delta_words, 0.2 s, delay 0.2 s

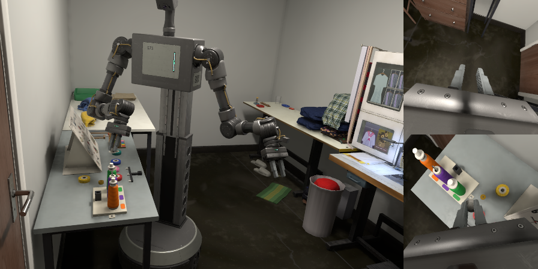R -379 563 1384, -16 87 -46, -95 -1 32, 15. L 396 564 1243, 23 77 -60, -93 0 -36, 28. Base. Camera 750, 3 31 95, 100 -9 0

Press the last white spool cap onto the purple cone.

R right 41 up 10 near 86 tipaway 3 cw 4 tipright 2 close 8 L right 0 B500500500
